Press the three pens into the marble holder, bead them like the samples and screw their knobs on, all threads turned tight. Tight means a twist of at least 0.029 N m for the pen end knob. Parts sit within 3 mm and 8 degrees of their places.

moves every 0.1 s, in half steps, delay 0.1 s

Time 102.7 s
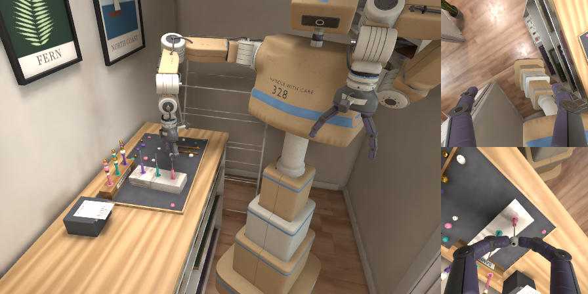C533 R458657476500600500552500415011t500485630i500512630e459561524 L581583393500600500423500564126t500575646i500426647e636513396

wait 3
Rt500501499i500498499
Rt500499500i500499500
Rt500498500i500502500
Rt500496500i500505500
Rt500490501i500512500
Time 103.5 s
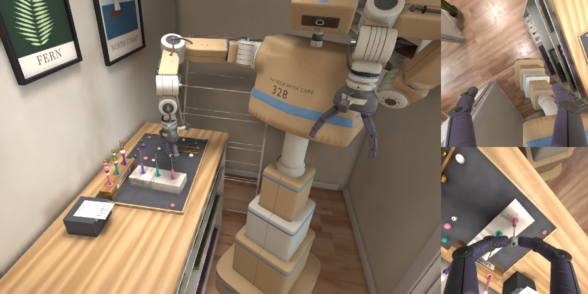C533 R458658476500600499552500415014t500483630i500513630e459562524 L581583393500600500423500564126t500575646i500426647e636513396

Rt500492500i500511500
Ri500507500
hold
hold
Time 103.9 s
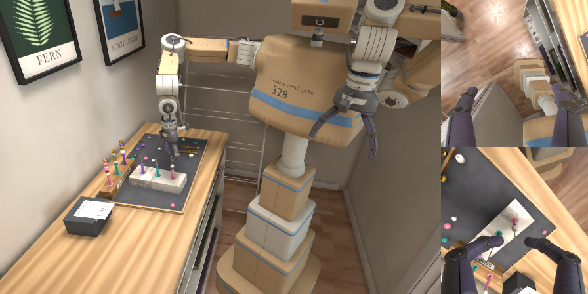C533 R458658476500600499552500415033t500475630i500524630e459562524 L581583393500600500423500564126t500575646i500426647e636513396

hold
hold
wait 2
R502494502
hold
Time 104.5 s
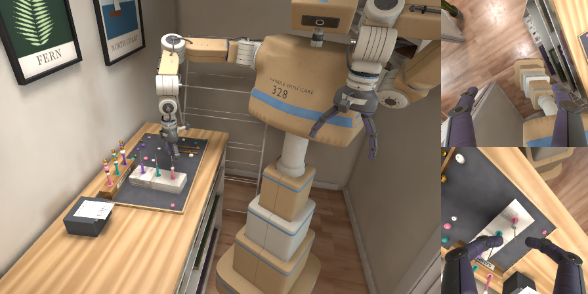C533 R458658476500600499552500415033t500474630i500524631e459562524 L581583393500600500423500564126t500575646i500426647e636513396

hold
hold
R504490506500498500500
R507486515500496500500
R513496543500486500500
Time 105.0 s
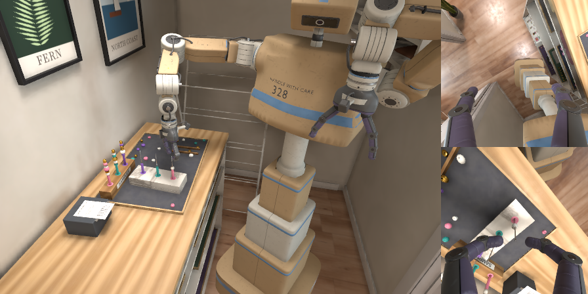C533 R458656477500600499553499415033t500474630i500524631e459561526 L581583393500600500423500564126t500575646i500426647e636513396

R522514571500476500500e496504552
R528538596500468500500e498516570
R531556614500462500500e501538588
R533562618500460500500e510544598
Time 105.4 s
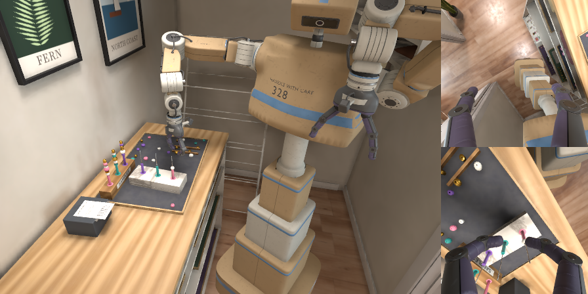C533 R463662494500600499569500428033t500474630i500524631e459565542 L581583393500600500423500564126t500575646i500426647e636513396

R533564620500460500500e520544599
R533558620500460500500e530536600
R536554622500460500500e538524599
R536544626500460502500e548510601
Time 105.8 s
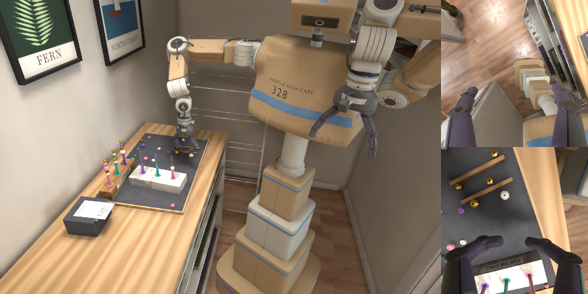C533 R470677520500600499588499452033t500474630i500524631e465573565 L581583393500600500423500564126t500575646i500426647e636513396

R536534624500460502500
R533528612500464500500
R528526598500470500500
R519522563500480500500
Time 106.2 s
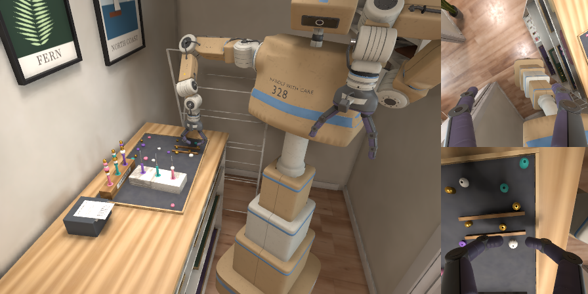C533 R477685546500600500597500477033t500474630i500524631e475571582 L581583393500600500423500564126t500575646i500426647e635513396

R510516531500488500500
R505506512
hold
hold
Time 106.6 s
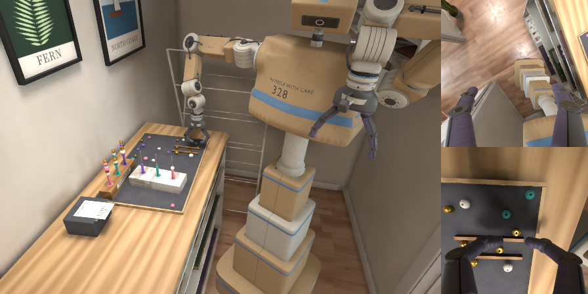C533 R478688553500600500599500485033t500474630i500524631e476571584 L581583393500600500423500564126t500575646i500426647e635514396

hold
R504510500t500503500i500498500
R504520500t500504499i500496498
R504522498t500502500i500499500
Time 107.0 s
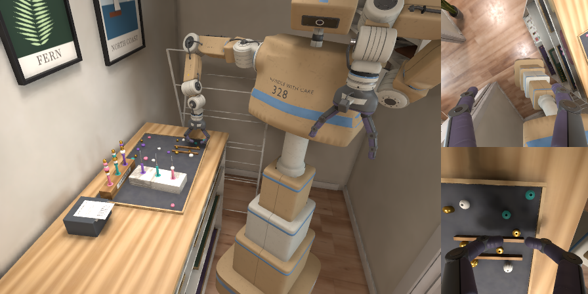C533 R478690553500600500599500485031t500476630i500524630e475572581 L581583393500600500423500564126t500575646i500426647e635513396

R502518498t500502499i500497499
R502514500
R500508502t500501501i500498501
R498504500t500500501i500498500
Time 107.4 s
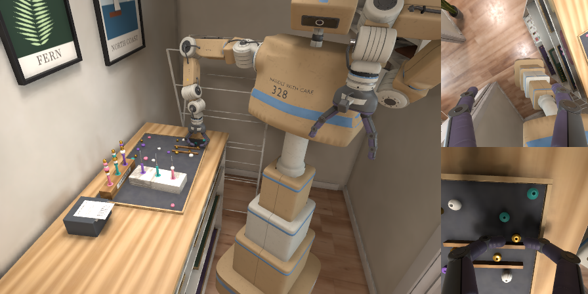C533 R478694553500600500599500485025t500478629i500521629e472574578 L581583393500600500423500564126t500575646i500426647e635513396

R496502500t500499501i500501501
R496502500t500501500i500500501
R496502502t500501500
R492498503
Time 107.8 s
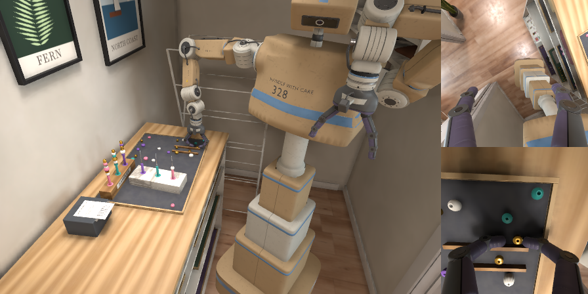C533 R477696553500600500599500485025t500479630i500520631e472575577 L581583393500600500423500564126t500575646i500426647e635513396

R490492503
R496482502
R504472500
R504466500
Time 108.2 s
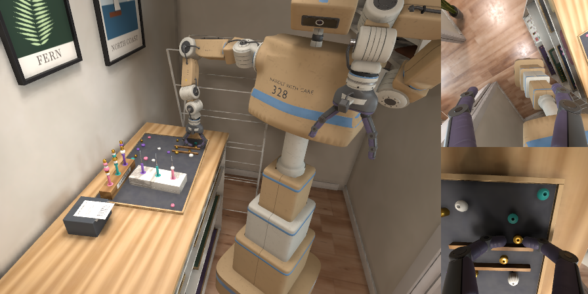C533 R475693553500600500599500485024t500479630i500520631e474573580 L581583393500600500423500564126t500575646i500426647e635513396

R502468500
R502480500
hold
hold
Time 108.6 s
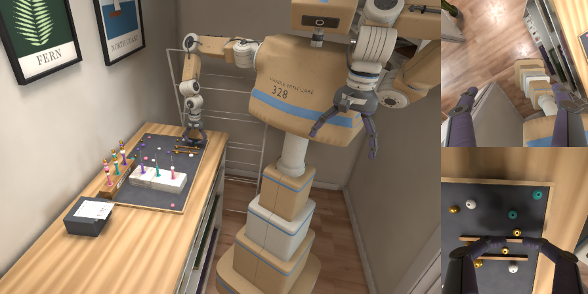C533 R475688553500600500599500485024t500479630i500520631e476571583 L581583393500600500423500564126t500575646i500426647e635513396

hold
R504496502t500499500i500501500
R504494502
R504496502
hold
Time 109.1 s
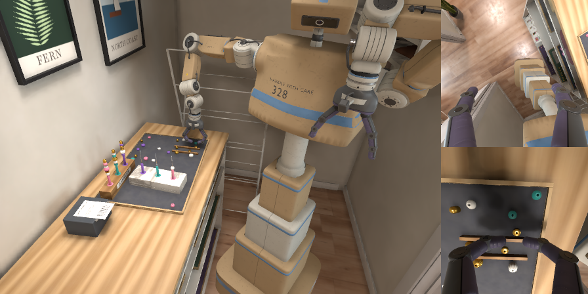C533 R476688553500600500599500485026t500478630i500521631e476570584 L581583393500600500423500564126t500575646i500426647e635513396

R504500500
hold
hold
hold
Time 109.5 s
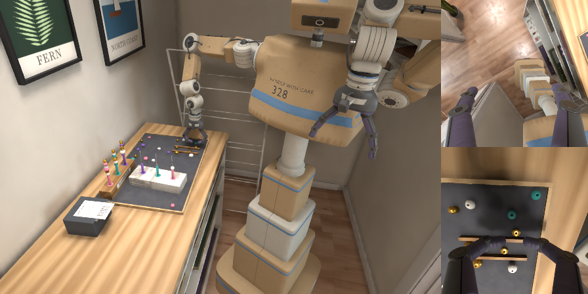C533 R476689553500600500599500485026t500478630i500521631e476571583 L581583393500600500423500564126t500575646i500426647e635513396

R504506502
R504516502
R502524502
R502528502
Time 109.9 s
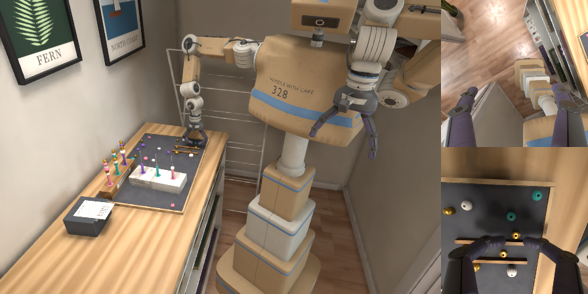C533 R476692553500600500599500485026t500478630i500521631e474572580 L581583393500600500423500564126t500575646i500426647e635513396

R504522500
R504512500
R504506502
hold
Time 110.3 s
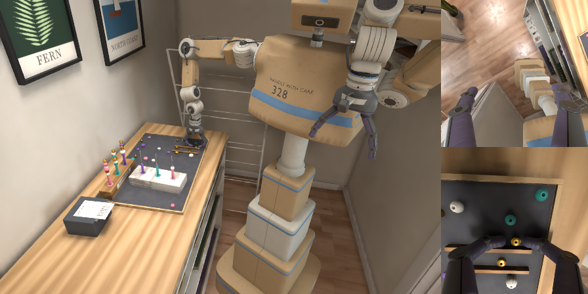C533 R476696553500600500599500485026t500478630i500521630e472575577 L581583393500600500423500564126t500575646i500426647e635513396

hold
hold
Rt500505501i500496501
hold
hold
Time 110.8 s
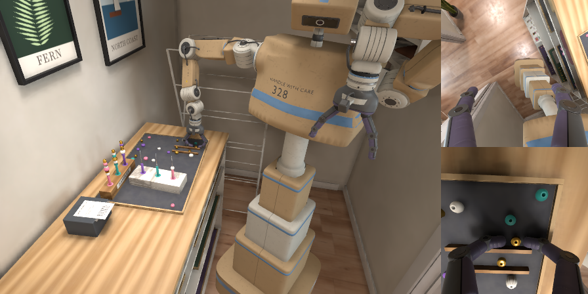C533 R476696553500600500599500485023t500481630i500520630e472575577 L581583393500600500423500564126t500575646i500426647e635513396

Rt500503500i500495500
Rt500503500i500495500
Rt500498500i500495500
Ri500495500
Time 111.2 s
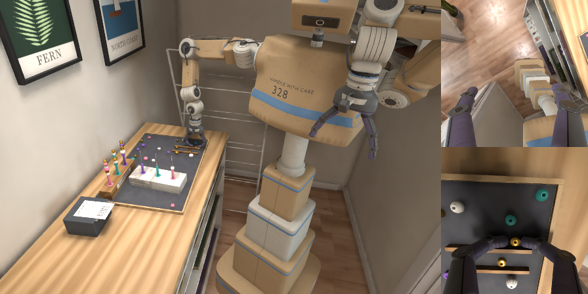C533 R476696553500600499599500485017t500482630i500516630e472575577 L581583393500600500423500564126t500575646i500426647e635513396

hold
Ri500496501
Ri500496501
Ri500495501
Rt500501500i500499500
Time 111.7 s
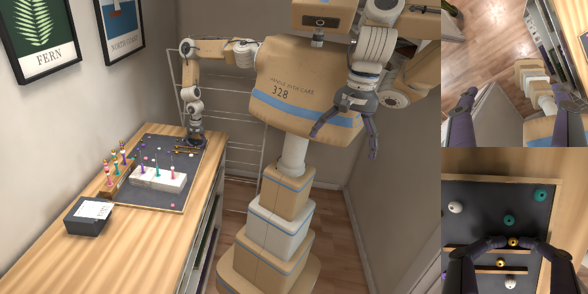C533 R477696553500600500599500485016t500480630i500513631e472575577 L581583393500600500423500564126t500575646i500426647e635513396

Rt500504499i500497498
Rt500505499i500496498
R500494500
R504484500t500502500
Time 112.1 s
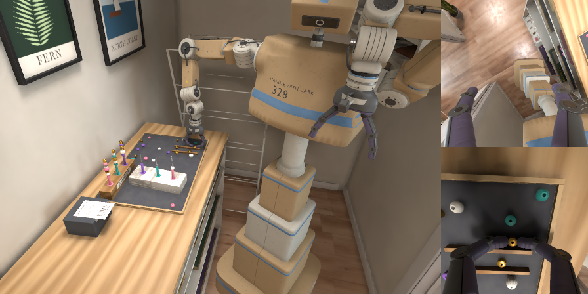C533 R476696553500600500599500485011t500483629i500511629e472574577 L581583393500600500423500564126t500575646i500426647e635513396

R503472490500504502500t500502500i500497499
R504456470500508502500
R503448442500516500500t500503499i500496499
R503448411500526500500
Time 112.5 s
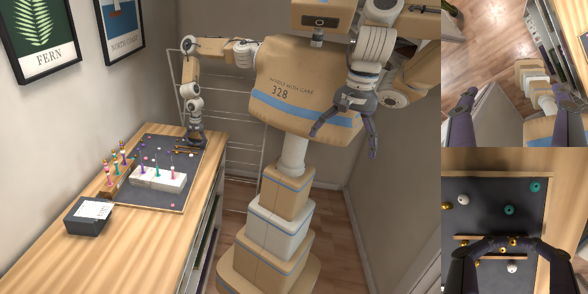C533 R476688546499600499598500478011t500483630i500511630e473572580 L581583393500600500423500564126t500575646i500426647e635513396

R504450391500530500500
R503450383500532498500e460522423
R505450381502534498500e455520411
R507452387502534500500e458512397
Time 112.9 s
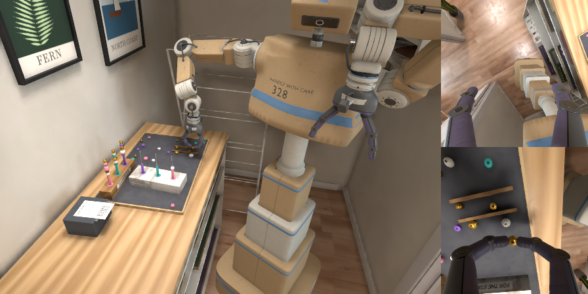C533 R476678525500600499591500459010t500483630i500510630e467575570 L581583393500600500423500564126t500575646i500426647e635513396

R503450385500534500500e463494391
R503448385500534500500
R492446394502534500500
R472444404500534500500e491466410
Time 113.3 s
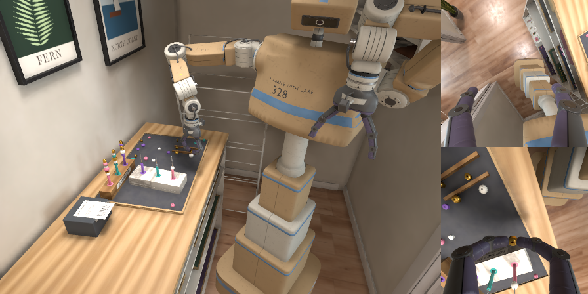C533 R476668499500600500578500437010t500483630i500510630e460575546 L581583393500600500423500564126t500575646i500426647e635513396

R453440417500532500500e495448430
R436434425500532500500e499436440
R435442441500530500500e503452456
R446460454498522500500e505472463
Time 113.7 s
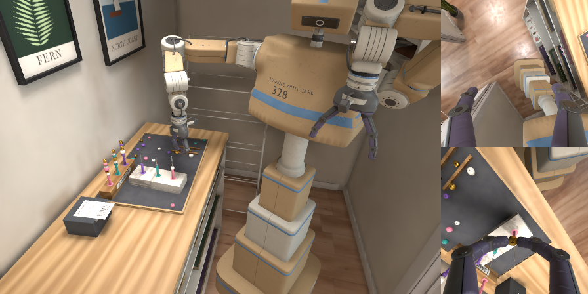C533 R463653480500600500558500418010t500483630i500510630e459562528 L581583393500600500423500564126t500575646i500426647e636513396

R468486474500514502500e506484469
R485500489e503490482
R498504498e501496490
hold
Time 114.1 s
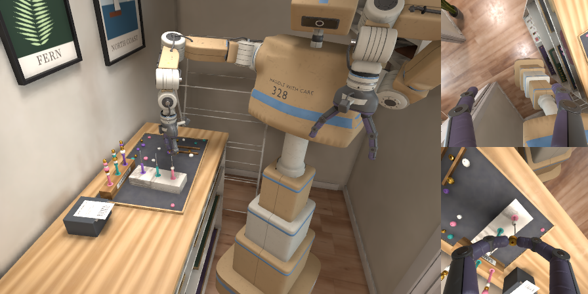C533 R458652476500600500552500415010t500483630i500510630e459559524 L581583393500600500423500564126t500575646i500426647e636513396

hold
hold
R506504498
R508510497
R506510500
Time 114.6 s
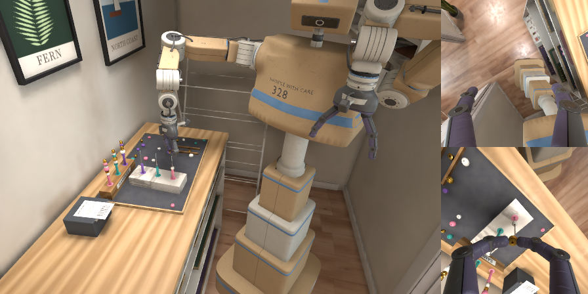C533 R459654476499600500553500415010t500483630i500510630e459560524 L581583393500600500423500564126t500575646i500426647e636513396

R504510502
R504510502
R502508500
R502506500
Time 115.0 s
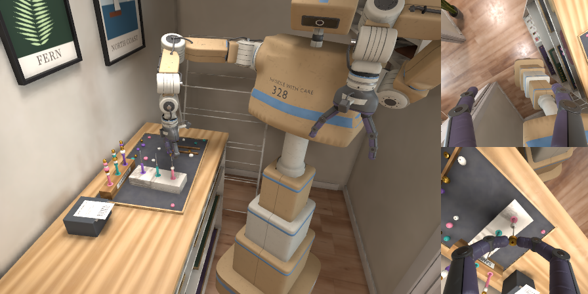C533 R459656476499600500553500415010t500483630i500510630e459562523 L581583393500600500423500564126t500575646i500426647e636513396

R502506502
hold
hold
R504498502
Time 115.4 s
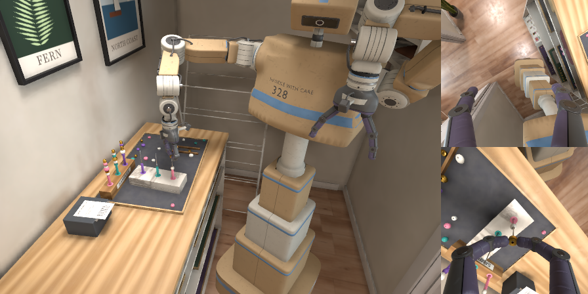C533 R459658476499600500553500415010t500483630i500510630e459562523 L581583393500600500423500564126t500575646i500426647e636513396

hold
hold
hold
Rt500502499i500498499
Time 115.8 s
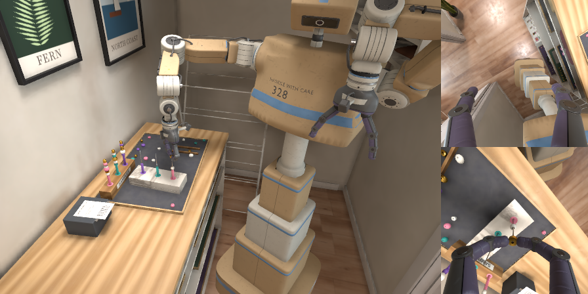C533 R459658476499600500553500415010t500483630i500510630e459562523 L581583393500600500423500564126t500575646i500426647e636513396

Rt500500499i500499500
Rt500498500i500502500
Rt500496500i500504500
R502496502t500490500i500513500
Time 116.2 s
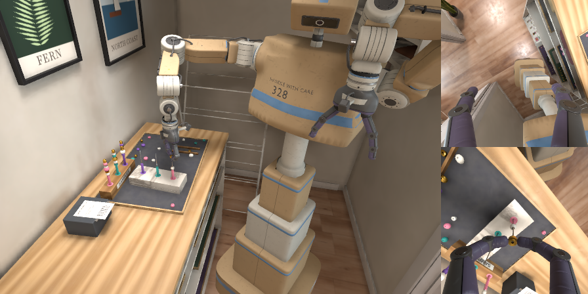C533 R459658476499600500553500415015t500481630i500512630e459562523 L581583393500600500423500564126t500575646i500426647e636513396

Rt500491501i500513500
Rt500496500
hold
hold
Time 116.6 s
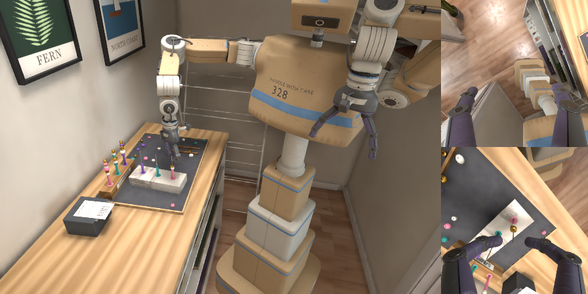C533 R459658476499600500553500415034t500474630i500525630e459562523 L581583393500600500423500564126t500575646i500426647e636513396

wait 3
R502492502
R498482504
R487476519500502500500
R469474539
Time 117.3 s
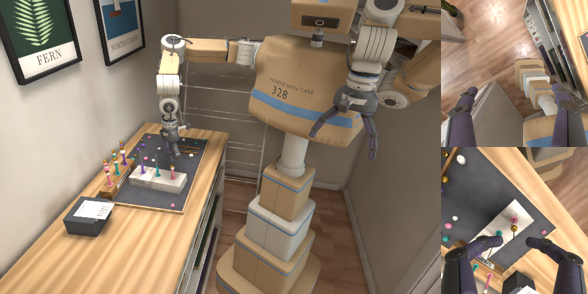C533 R458656476499600500553500415034t500474630i500525630e459561525 L581583393500600500423500564126t500575646i500426647e636513396

R451486560
R436508575500502500500
R430532582
R434550579500502500500e499520538
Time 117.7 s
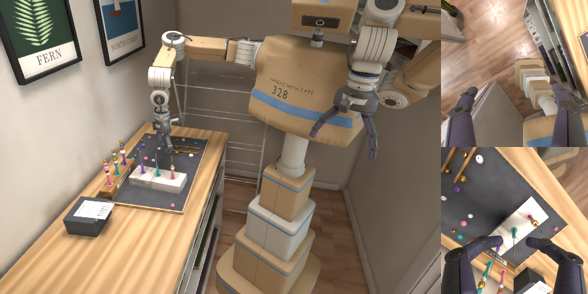C533 R446656490500600500551500414034t500474630i500525630e458563538 L581583393500600500423500564126t500575646i500426647e636513396

R436562575
R437564571500502502500
R438566573
R438566575500504502500
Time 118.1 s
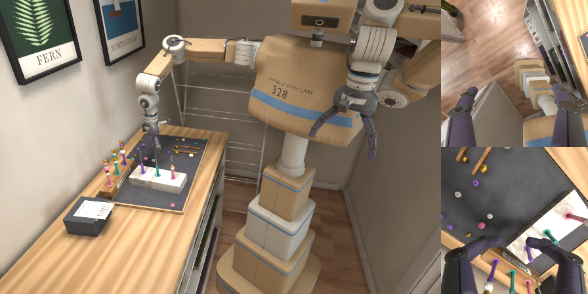C533 R431670506501600500550500413034t500474630i500525630e459569542 L581583393500600500423500564126t500575646i500426647e636513396

R443564569
R452560556
R465550541
R484532521e508546479
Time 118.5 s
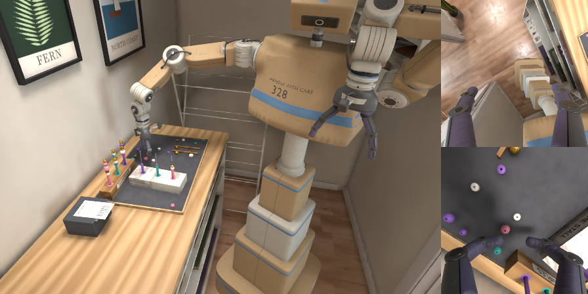C533 R419684521501600500549500413034t500474630i500525630e460580537 L581583393500600500423500564126t500575646i500426647e636513396

R496516506
hold
hold
R504496500
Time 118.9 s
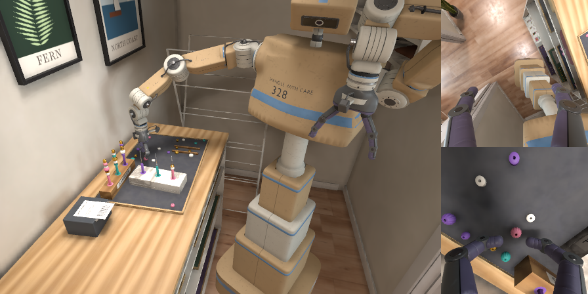C533 R417688522500600500549500413034t500474630i500525630e460584536 L581583393500600500423500564126t500575646i500426647e636513396

hold
hold
hold
R506496500
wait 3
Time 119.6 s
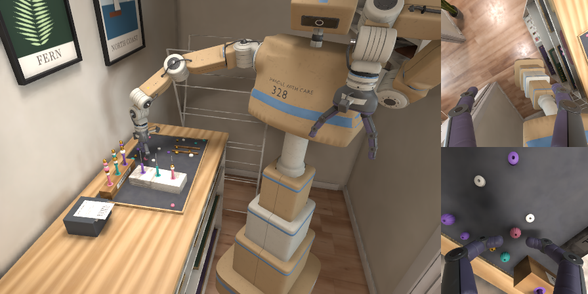C533 R417688522500600500549500413034t500474630i500525630e460584537 L581583393500600500423500564126t500575646i500426647e636513396

R504504500
R506514500
R506522500
R506526500
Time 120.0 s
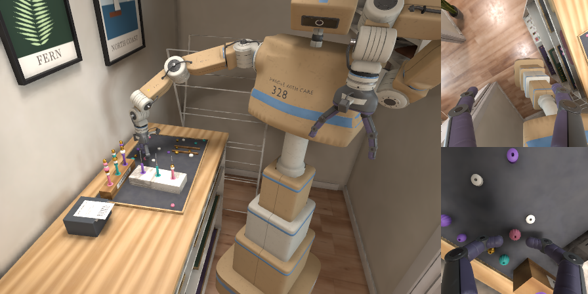C533 R417692522500600500549500413034t500474630i500525630e461587534 L581583393500600500423500564126t500575646i500426647e636513396

R504520500
R504512502
R504504502
hold
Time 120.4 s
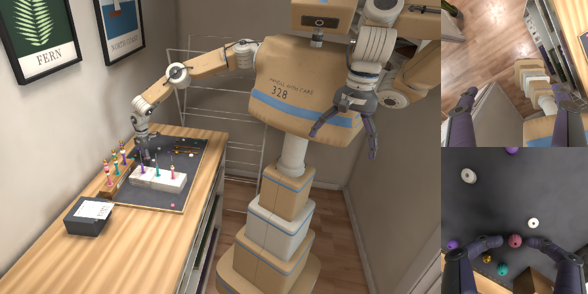C533 R417696522500600500549500413034t500474630i500525630e463591532 L581583393500600500423500564126t500575646i500426647e636513396

hold
Rt500507500i500496500
hold
Ri500496500
Ri500496500
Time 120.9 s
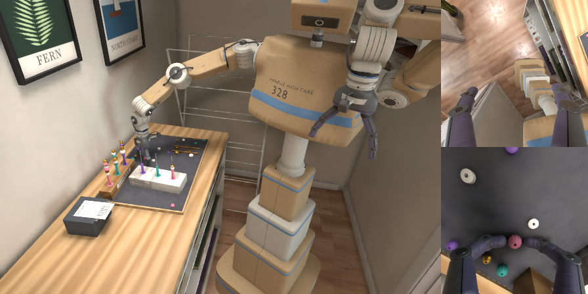C533 R417696522500600500549500413024t500481630i500521630e463591532 L581583393500600500423500564126t500575646i500426647e636513396

Ri500496500
Rt500501500i500496500
Rt500503500i500496500
Rt500503500i500496500
Rt500504500i500496500
Rt500500499i500498499
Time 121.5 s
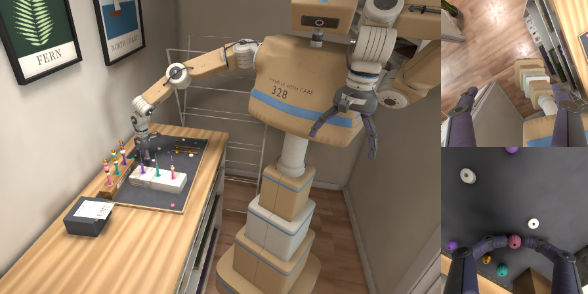C533 R417696522500600500549500413017t500483630i500516631e463591532 L581583393500600500423500564126t500575646i500426647e636513396

Rt500501499i500497498
R504486500
R506470498t500503499i500496498
R515444491i500496499
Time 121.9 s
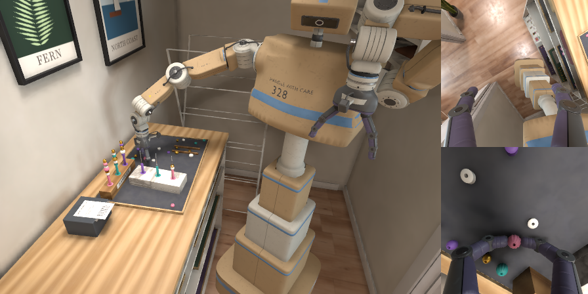C533 R417694522500600500549500413017t500482630i500516630e462588534 L581583393500600500423500564126t500575646i500426647e636513396

R527420480
R539400463
R550388448500498500500
R561396435
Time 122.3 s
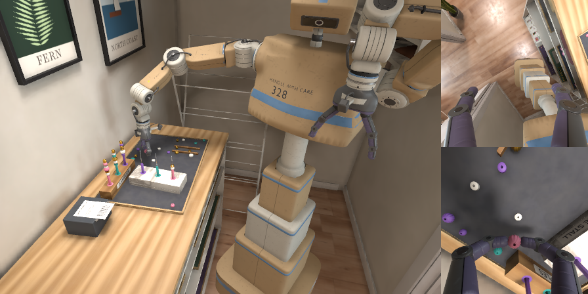C533 R423676515499600500549500413016t500483630i500516630e459573545 L581583393500600500423500564126t500575646i500426647e636513396

R572412424500498498500
R581432413e494468468
R587446405502498498500
R590452401502496498500
